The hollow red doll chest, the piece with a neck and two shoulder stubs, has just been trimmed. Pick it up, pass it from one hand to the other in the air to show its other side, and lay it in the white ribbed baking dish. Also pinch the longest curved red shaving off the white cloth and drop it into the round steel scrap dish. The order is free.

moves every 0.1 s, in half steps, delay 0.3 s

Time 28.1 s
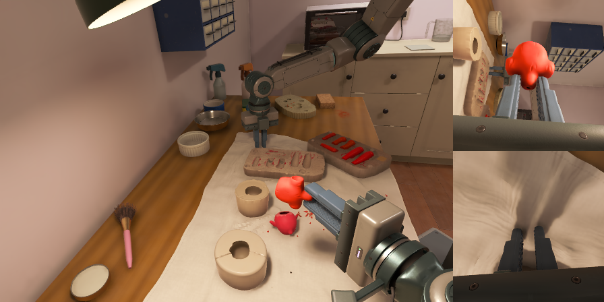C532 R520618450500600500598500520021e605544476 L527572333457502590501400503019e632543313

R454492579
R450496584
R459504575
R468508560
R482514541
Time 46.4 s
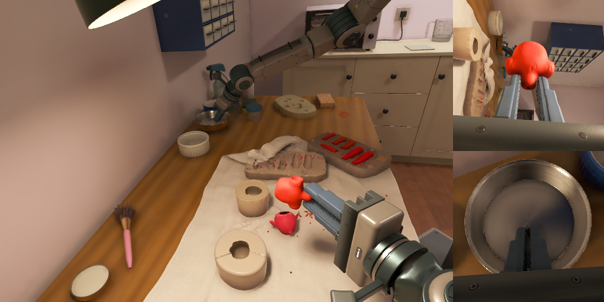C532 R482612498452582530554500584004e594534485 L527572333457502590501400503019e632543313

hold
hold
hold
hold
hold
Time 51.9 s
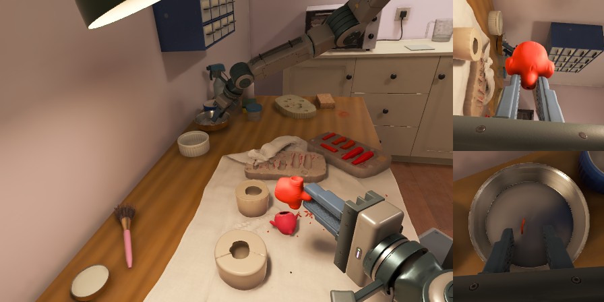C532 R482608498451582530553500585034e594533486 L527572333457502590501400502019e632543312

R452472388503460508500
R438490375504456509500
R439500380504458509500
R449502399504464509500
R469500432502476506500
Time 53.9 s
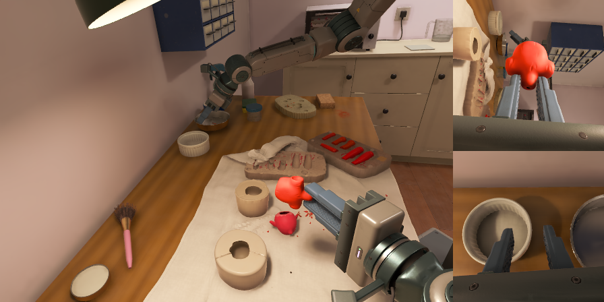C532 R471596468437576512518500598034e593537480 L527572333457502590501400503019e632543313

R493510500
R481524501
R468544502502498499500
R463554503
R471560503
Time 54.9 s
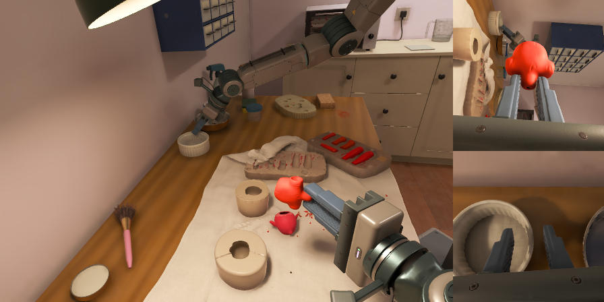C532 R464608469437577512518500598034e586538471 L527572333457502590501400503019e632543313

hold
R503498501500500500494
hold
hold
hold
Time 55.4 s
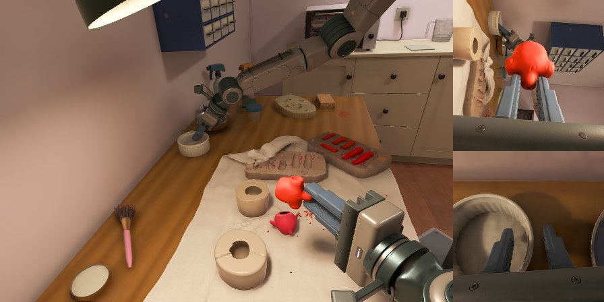C532 R464613469437577512518500598034e583538467 L527572333457502590501400503019e633543313

R502494499
R502494499500500500494
hold
R502496499501500502494
hold
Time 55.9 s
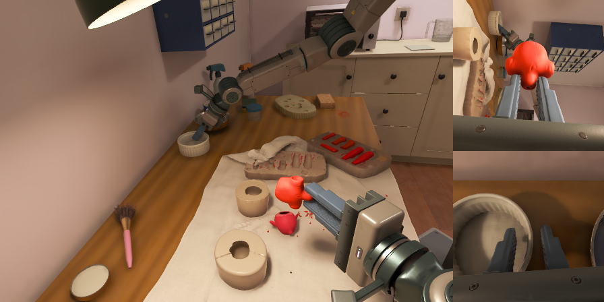C532 R464613469437577512518500598022e583538467 L527572333457502590501400503019e632543313

R503496498500500500494
hold
R504496499500500500497
hold
R503496501
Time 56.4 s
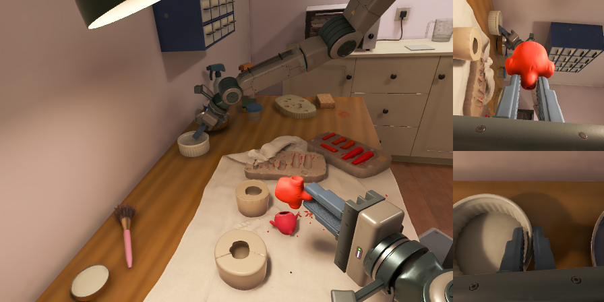C532 R463613469437577512518499598010e583538467 L527572333457502590501400503019e632543313

hold
R502496499500500500497
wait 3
R504472492 L503496498494504506500
R506446484501498502500 L502496496488510511500
R507412474501496502500 L500496493479516516500
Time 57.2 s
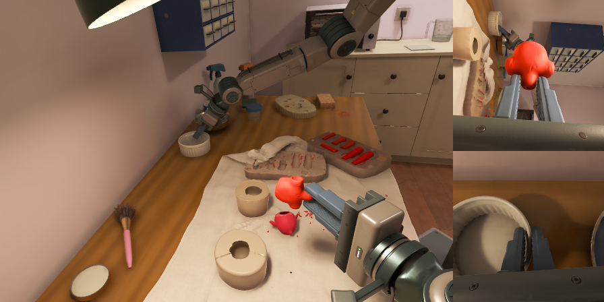C532 R464613469437577511518500598008e583538467 L527572333457502590501400503019e632543313

R512392463501492502500 L499496491474522522500
R514392450498486501500 L499498491469524526500
R519404432498482501500 L498496489467526527500
R522432411498474501500 L498496489467526527500
R526454391500466500500 L498498489467526527500
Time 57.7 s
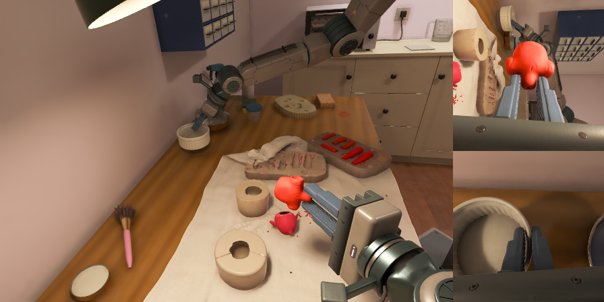C532 R464601465436577510515499599008e587538471 L526572332464508593511401513019e629541311

R530476376500460500500 L497498488467526527500
R535486368500456500500 L497498488467526527500
R536490363498454501500 L497496488467526527500
R536492363498454501500 L497496488467526527500
R536492363498454501500 L496496486466526528500
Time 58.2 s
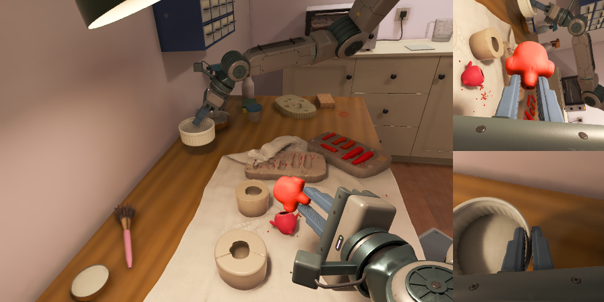C532 R469590447436577498495499600008e591539473 L525572330478524595532410530019e621534307

R536492363498454501500 L496498486466526528500
R538494362498454501500 L494498484467526527500
R538492362497454499500 L494498484467526527500
R539494364499454498500 L496498486467526527500
R539492364500454500500 L496498486467526527500
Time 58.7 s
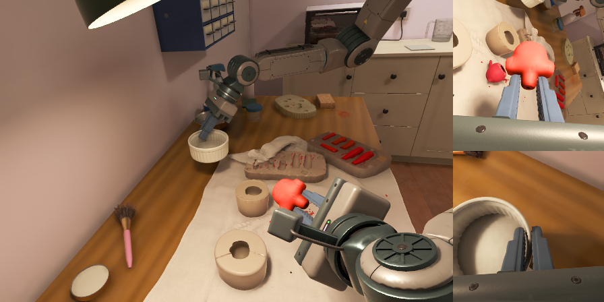C532 R475590420439576478465499594008e594545464 L524572328488542590553426541019e615528306

R539494364500452500500 L496498486467526527500
R540494365498452501500 L494496484467526527500
R540494365497454499500 L493496483467526527500
R540492365497454499500 L493496483467526527500
R541492364499454498500 L491496482467526527500
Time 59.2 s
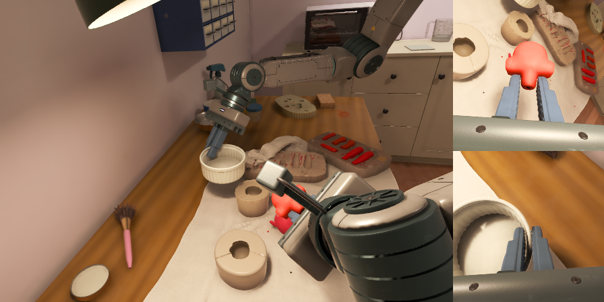C532 R482590394450577460438499578008e595549450 L522573325494559580572447544019e611525307

R541492364500454500500 L492496484467526527500
R543494366500454500500 L491496482466526528500
R543492366498454501500 L492496481467526527500
R544494367498454501500 L491496482467526527500
R542492368500454500500 L492496484467526527500
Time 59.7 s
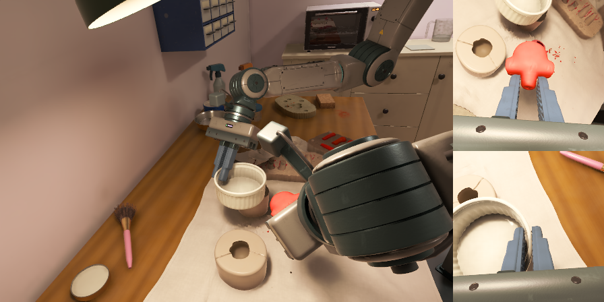C532 R489589368464577447417500555008e593550434 L520573322495575566587471539019e610524310

R542492368500454500500 L493496486471524524500
R541492371499454498500 L494496487476520521500
R539492385499458498500
R532492404499466498500
R523494437500478500500
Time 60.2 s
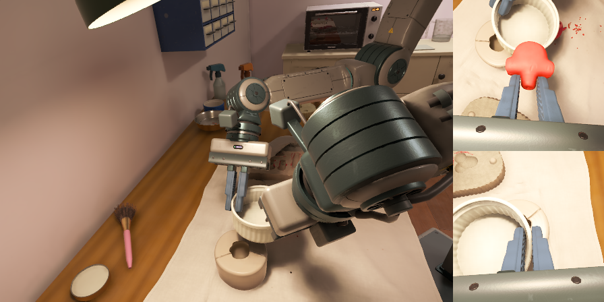C532 R497589342482577438404499527008e590547416 L518573318491586550596494527019e610525315

hold
hold
hold
hold
R503494501499500498500
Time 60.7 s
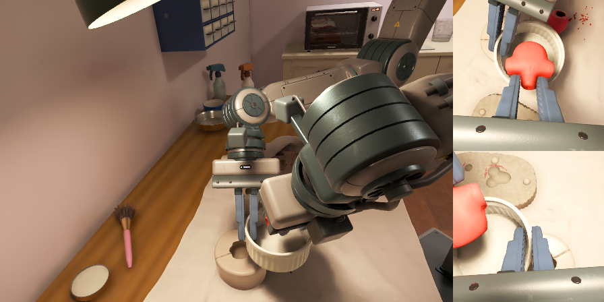C532 R502589326494577436400500509008e586542403 L517573317489588546597500523019e611526317

hold
hold
hold
hold
R502496503
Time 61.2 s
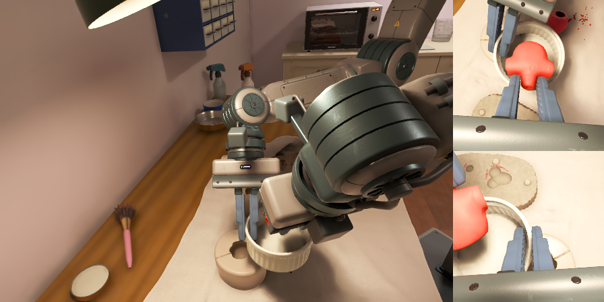C532 R502589326495576436400500508008e586542403 L517573318489588546597499523019e611526317

L506494501
R502498503
hold
L503496501
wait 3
L502508506
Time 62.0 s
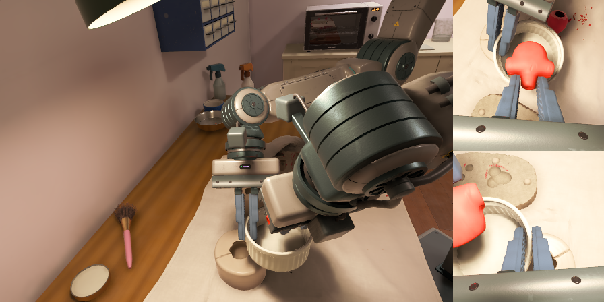C532 R502589327495576436400500508008e586542403 L517572318489588546597499523019e611526317

L502522513498500501500
L500538522
L501548526
L499550524
L501546519
L502540513
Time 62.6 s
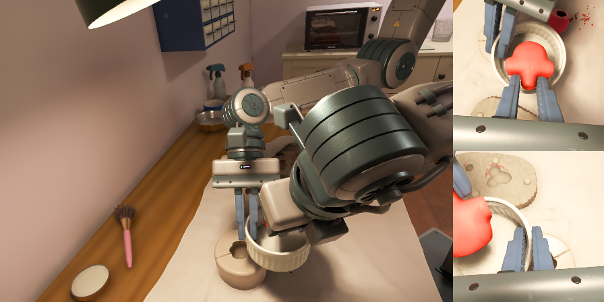C532 R502589327495576436400500508008e586542403 L517576320489588545597500523019e611526318

L501534509
L502528506
L503524505501500502510
L502514503499500503508
hold
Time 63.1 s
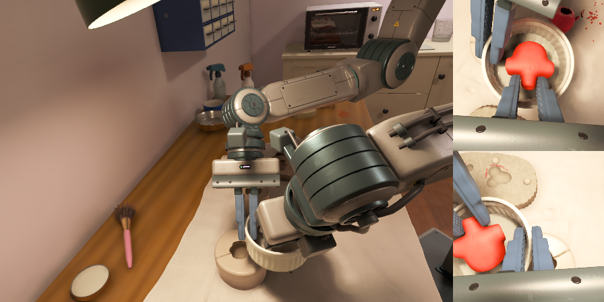C532 R502589327495576436400500508008e586542403 L516586323489588545597500523019e611526319

hold
hold
L503496501500500500500
hold
hold
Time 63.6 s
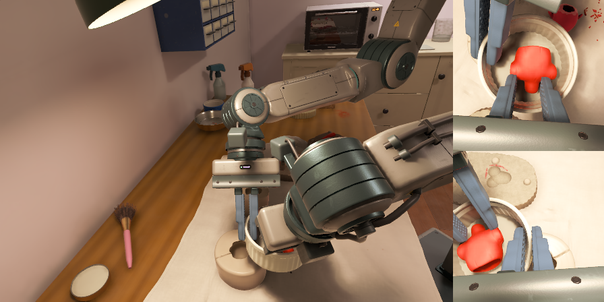C532 R502589327495576436400500508008e586542403 L516588323488588545597501523027e611526319

hold
L504476499
L507456496
R503494501 L515440476
R501494504 L524436453
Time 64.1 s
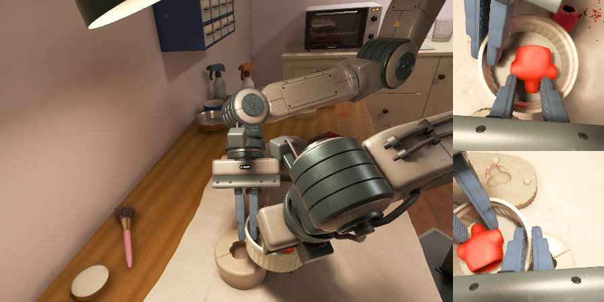C532 R502589327495576436400500508008e586542403 L516588323489588545597501523027e610526319

R496494527500510500500 L535440426
R486496555500520500500 L538446412
R476498590500532500500 L539456414
R468496618499542498500 L534464429
R463496635499548498500 L525476454
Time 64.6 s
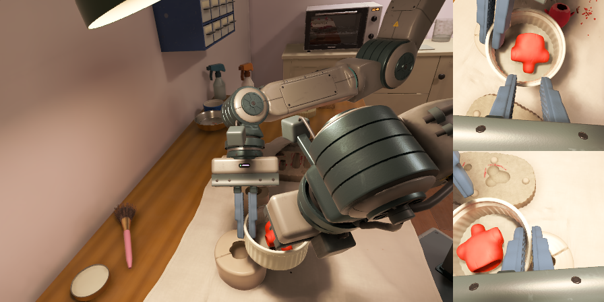C532 R501589328493576436401500510008e586542404 L519578316488588545597501524027e613528317

R461496644499550498500
R461498646500552500500
R460498645500552500500 L503496498
R461498646500552500500
R461496646500550500500
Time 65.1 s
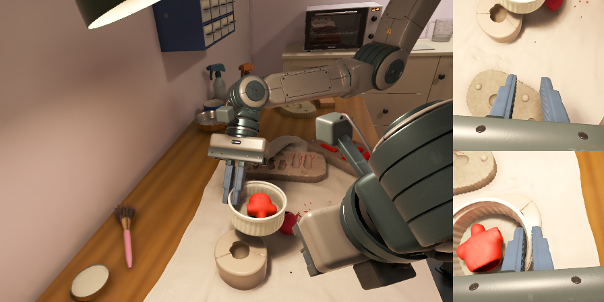C532 R494589352476576440408500538008e591548419 L524573305488588545597501523027e616530310

R461496646500550500500
R464496647500552500500
R464496647500552500500
R464496647500552500500
R464496647500552500500
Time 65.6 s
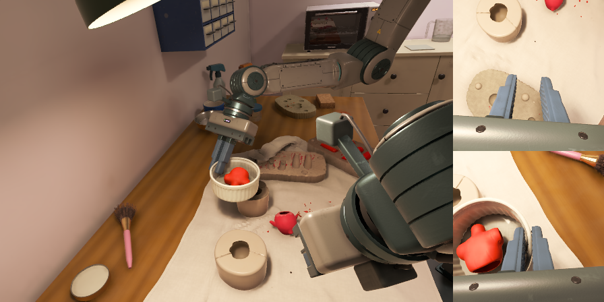C532 R486589380457576452426500568008e594550439 L524573305489588545597501523027e616530310

R464496647500552500500
R465496649500552500500
R465494649500552500500
R466494650500552500500
R467496649500552500500
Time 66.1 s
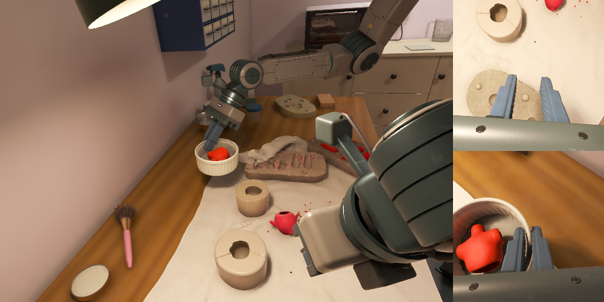C532 R478590409443577471454500589008e595548456 L524573305489588545597501523027e616530310

R467496649500552500500
R469496648501550502500
R470498645501550502500
R472504639500546500500
R476522622500540500500
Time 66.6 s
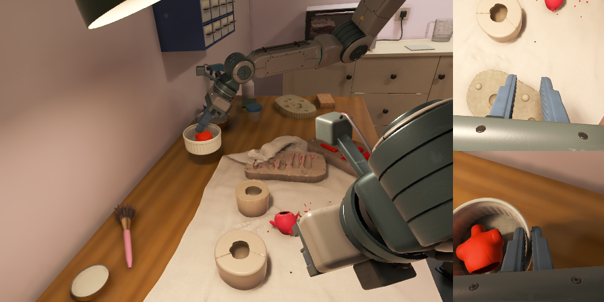C532 R471590439437577492488500599008e593542469 L524573305489588545597501523027e616530310

R480544600500530500500
R487572574500518500500
R491588552
R497588531
R501576516
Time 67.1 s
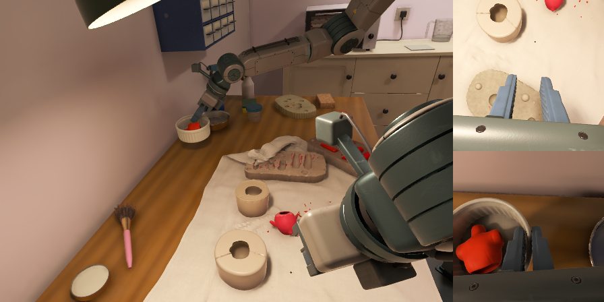C532 R465595463437577510515500599008e588537475 L524573305489588545597501523027e616530310

R504554507
R504536502499500503512
hold
R504508499500500500500
hold
